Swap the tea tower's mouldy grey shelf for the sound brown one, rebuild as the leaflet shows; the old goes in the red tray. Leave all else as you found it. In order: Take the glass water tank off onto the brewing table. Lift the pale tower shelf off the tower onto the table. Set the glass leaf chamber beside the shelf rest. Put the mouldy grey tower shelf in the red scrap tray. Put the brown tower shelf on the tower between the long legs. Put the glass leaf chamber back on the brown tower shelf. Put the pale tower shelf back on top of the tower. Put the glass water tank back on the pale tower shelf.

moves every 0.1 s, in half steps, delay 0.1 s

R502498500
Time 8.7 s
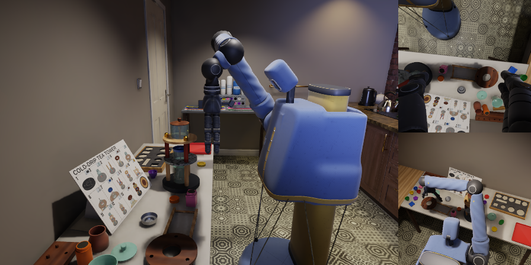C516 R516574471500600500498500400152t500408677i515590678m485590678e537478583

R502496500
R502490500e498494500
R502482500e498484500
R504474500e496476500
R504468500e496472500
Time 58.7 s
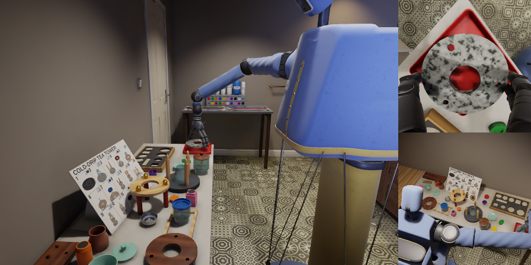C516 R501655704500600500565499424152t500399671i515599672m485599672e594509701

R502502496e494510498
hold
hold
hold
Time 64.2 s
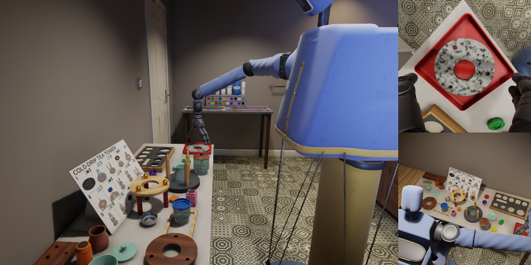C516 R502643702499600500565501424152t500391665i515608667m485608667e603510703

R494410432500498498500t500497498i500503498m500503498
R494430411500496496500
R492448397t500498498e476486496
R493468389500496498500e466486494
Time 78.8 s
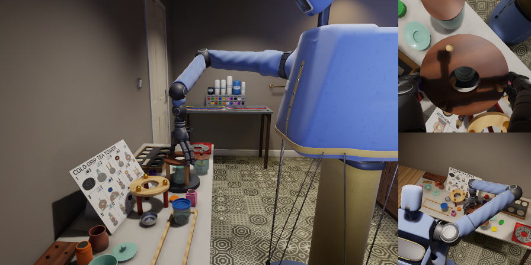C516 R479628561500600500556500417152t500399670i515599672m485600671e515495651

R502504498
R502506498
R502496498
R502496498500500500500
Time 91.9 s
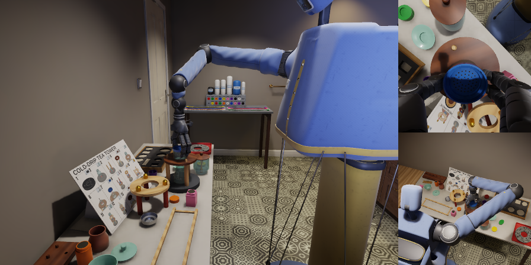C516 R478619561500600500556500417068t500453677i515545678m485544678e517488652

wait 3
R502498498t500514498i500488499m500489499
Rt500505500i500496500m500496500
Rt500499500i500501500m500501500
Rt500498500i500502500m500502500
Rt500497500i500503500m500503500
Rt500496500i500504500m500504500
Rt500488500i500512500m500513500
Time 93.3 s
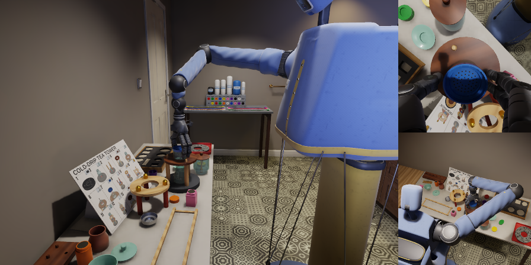C516 R478619561500600500556500417096t500440677i515559678m485559678e517488652

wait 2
R502482498
R502464498
R502434498
R502410498e518450507
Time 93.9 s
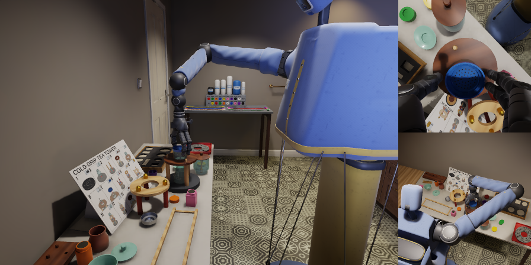C516 R478612562500600500555500417096t500440677i515559678m485559678e518485653

R500394492500502500500e518442503
R497394486502506500500e512440497
R490412475502512498500e501426476
R482436465500518498500t500496500i500504500m500505500e490436461
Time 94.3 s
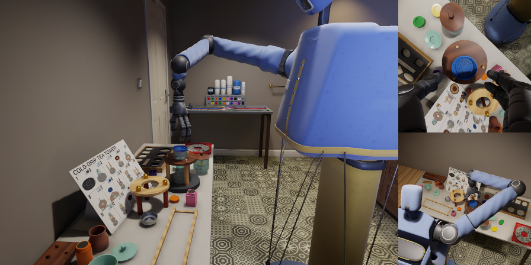C516 R477591559499600500552500414096t500440677i515559678m485559678e521470651

R475472450500526498500t500487500i500513500m500513500e475472456
R470506440500532500500t500480500i500521500m500521500e459506449
R464534434500536500500t500475499i500520500m500520500e448528441
R464550432500538500500t500477498i500523497m500522497e446540438
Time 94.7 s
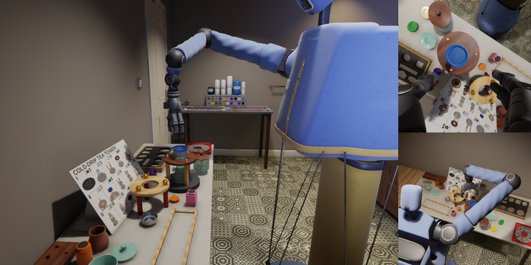C516 R470591547500600500531500405135t500420677i515578679m485578679e512468640

R464556432500536500500t500475491i500527490m500527490e448546439
R466556432500536502500t500476487i500527486m500527486e452548439
R466556430500538502500t500482489e454550439
R464556430500538502500e456554437
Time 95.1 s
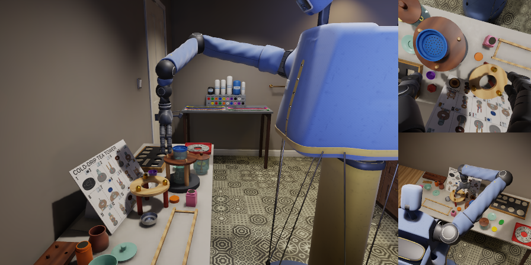C516 R462603533501600501503501400152t500391666i515607667m485607667e501477625

R464556430500536502500t500495497e460554437
R464558432498536502500t500500499e464556436
R464556432498536504500
R464554434500536504500t500501500
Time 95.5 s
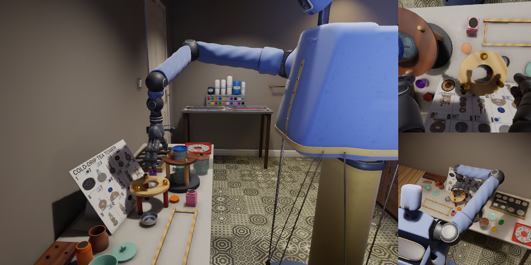C516 R454616518501600500475500403152t500388663i515610665m485610664e493488610

R470550440500532502500
R473542448500528502500
R482528465500518502500
R491514479500510502500
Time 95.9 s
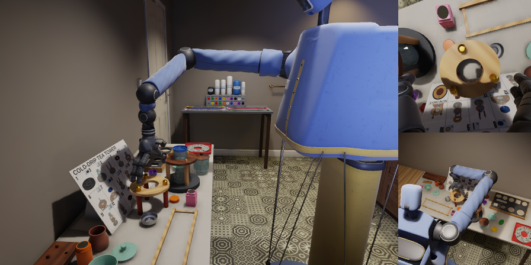C516 R448626507501600501456501410152t500388663i515611664m485611664e489497598

R499506490
R500500494500502502500
hold
hold
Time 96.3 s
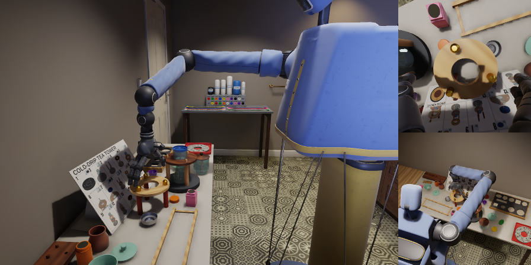C516 R447627506500600500454500411152t500388663i515611664m485611664e488499597

hold
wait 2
R502512498
R502528498500502500500e498520498
R502546498e496532494
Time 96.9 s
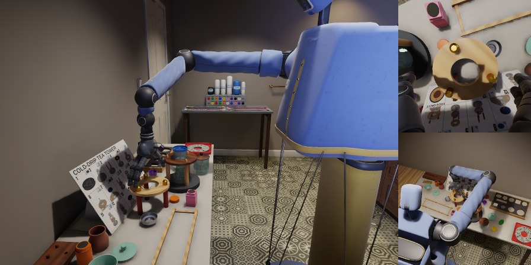C516 R447630506500600500454500411152t500388663i515611664m485611664e488500596

R500552498t500503503i500497503m500497503e495538492
R500546498t500505503i500496502m500497502e497532490
R502532498t500503502i500497502m500497502
R502512498
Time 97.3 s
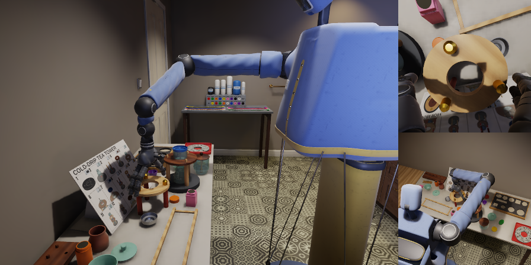C516 R447640506500600501453501412152t500392666i515607667m485608666e487506595

hold
R502496498
Rt500503503i500497503m500497503
Rt500511508i500489508m500489508
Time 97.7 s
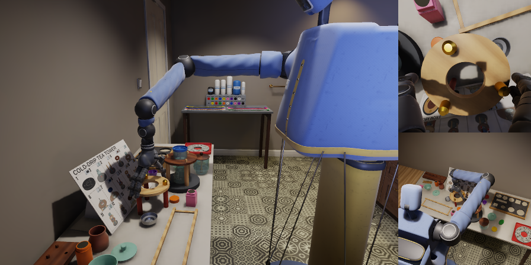C516 R447640506500600500453500412152t500392666i515607667m485607667e487507595

Rt500511508i500489508m500489508
Rt500503502i500497502m500497502
Rt500509503i500493502m500494502
Rt500518507i500486505m500487505
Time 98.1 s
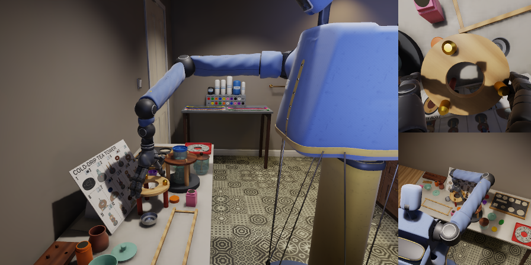C516 R447640506500600500453500412152t500398670i515602671m485602671e487507595

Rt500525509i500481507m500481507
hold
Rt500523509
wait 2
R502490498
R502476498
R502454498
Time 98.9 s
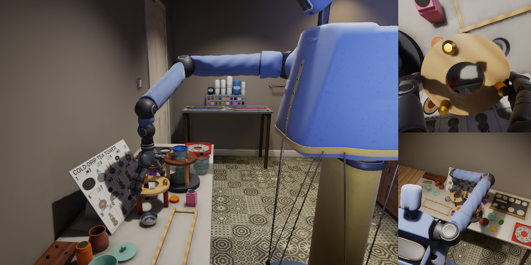C516 R447639506500600500453500412152t500400671i515601671m485601671e488506595

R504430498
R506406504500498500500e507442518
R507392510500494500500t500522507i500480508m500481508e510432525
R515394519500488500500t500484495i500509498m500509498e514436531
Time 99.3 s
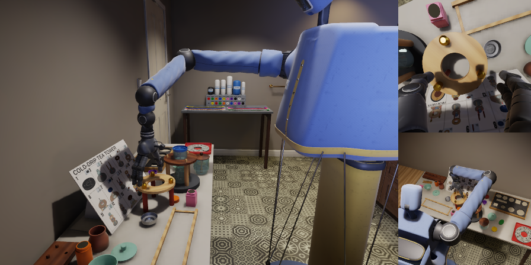C516 R448620507499600500455500411137t500423680i515583679m485583679e489494600

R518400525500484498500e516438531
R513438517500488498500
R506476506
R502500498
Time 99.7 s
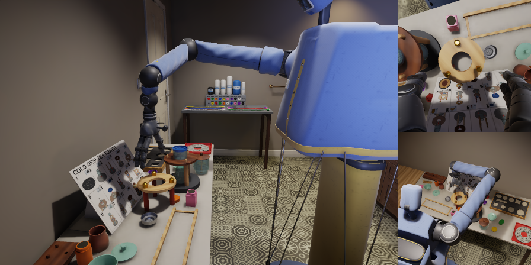C516 R450607511500600499462499407152t500404674i515594676m485594676e492485605

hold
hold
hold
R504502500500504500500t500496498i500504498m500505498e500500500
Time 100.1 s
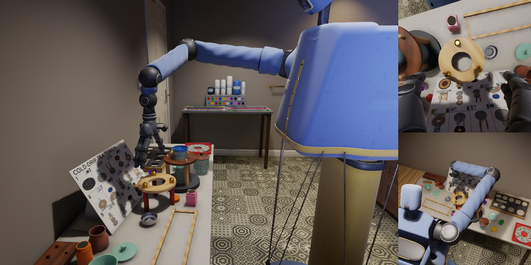C516 R450607511500600500462500407152t500403674i515595675m485595675e492485605

R506512500500510500500t500488492i500513492m500513492e499496492
R508528500500518500500t500486489i500515489m500515489e497498488
R510540501500526500500i500512491e496516496
R512548503500532500500m500506495
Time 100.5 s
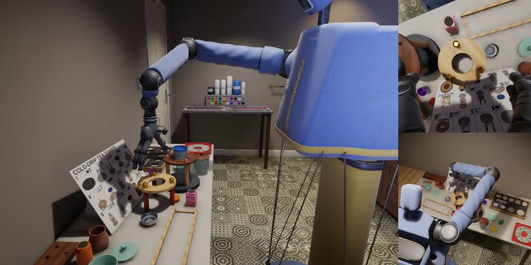C516 R451613511500600500451500413152t500390664i515608666m485608666e491484603

R514552503500536500500t500498499
R512548505500534502500t500499500
R512544503500530502500
R508530500500520502500
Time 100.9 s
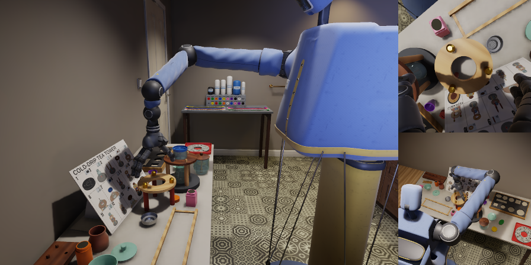C516 R453624513500600500431500428152t500388663i515610664m485610665e491494605

R506516498500512500500
R504506498
R504502498500502500500
hold
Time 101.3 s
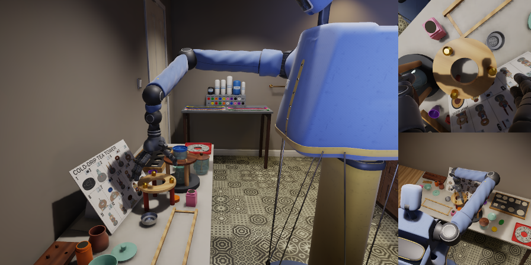C516 R454627513500600500426500432152t500388663i515610664m485610665e491497605

hold
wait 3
R502512498e498506496
R504528498
R504544498
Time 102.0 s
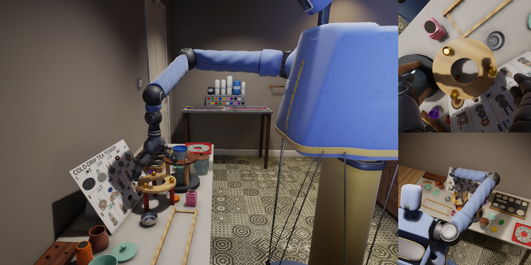C516 R454629513500600500426500432152t500388663i515611664m485610665e490498604

R502552500t500503503i500497503m500497503
R502544500t500505503i500496502m500497502
R502530498t500503502i500497502m500497502
R502512498
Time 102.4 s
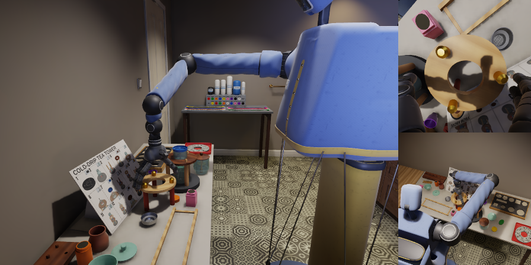C516 R454639513500600500426500432152t500391665i515608666m485608667e490505603

hold
hold
Rt500503503i500497503m500497503
Rt500511508i500490508m500489508
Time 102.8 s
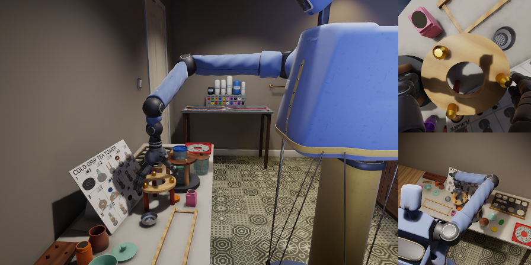C516 R454640513500600500426500432152t500391665i515607667m485607667e490505604

Rt500512508i500489508m500489508
Rt500503502i500497501m500497501
Rt500508503i500495501m500493502
Rt500517507i500488504m500486505
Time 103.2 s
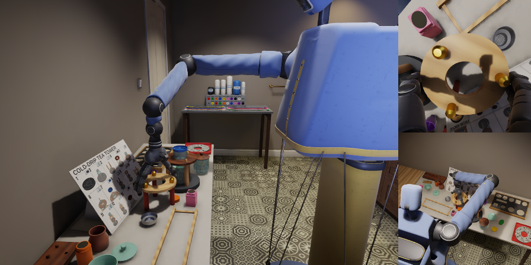C516 R454640513500600500426500432152t500397670i515602671m485602671e490505604

Rt500524509i500483507m500482507
Ri500483507m500482508
Ri500482507m500481508
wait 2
R502488498
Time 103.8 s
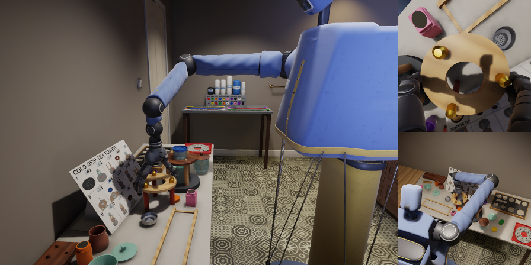C516 R454640513500600500426500432152t500400671i515601671m485601671e490505603

R502476498
R502450498e502466502
R504426498
R504400502502496500500
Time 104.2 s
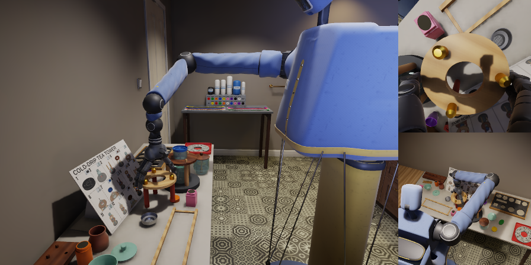C516 R454631513500600500427500432152t500400671i515600671m485601671e490498605

R507390508502492500500e511436517
R511384517500486500500e518426529
R516388525500480498500e524426538
R522396537500474498500e527434542
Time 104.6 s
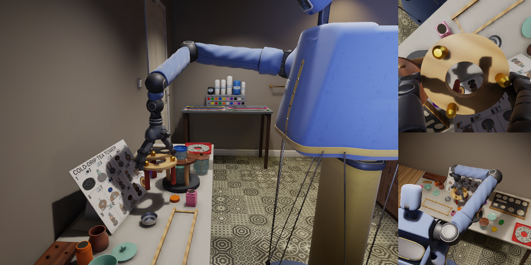C516 R457608517499600500434499425152t500400671i515600671m485601671e494483611

R525406546500468498500e533434548
R529420552502464498500e539416545
R529430554502462498500e542416539
R529434552500462498500e543436547
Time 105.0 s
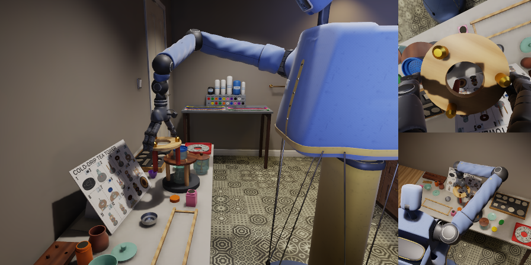C516 R462591528500600500455500410152t500400671i515600671m485601671e503466621

R529436552500462498500e543454551
R531438554502462500500e543460551
R531438554502462500500e545462551
R529436554500462498500e549462551
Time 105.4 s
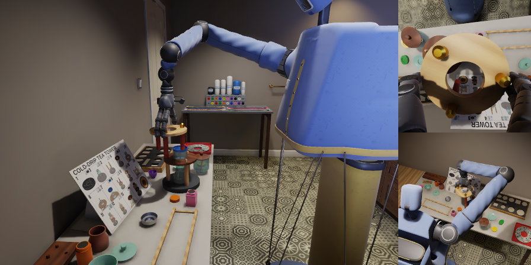C516 R468578540499600500483500401152t500400671i515600671m485601671e513456633

R529436552500462498500e551464549
R529438550500462498500t500521508m500480508e551468547
R529442550502464498500
R527462550502466500500
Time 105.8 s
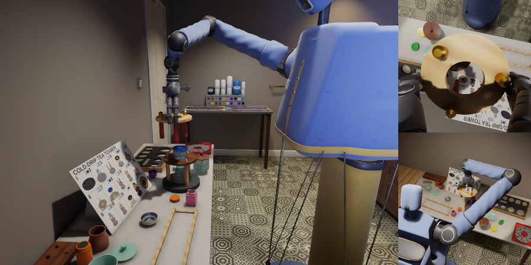C516 R474566552500600499512499401152t500400671i515600671m485601671e524448644

R523488544500468500500
R520526535500474498500
R514556525502482498500e499532520
R509584513502490500500e483544509
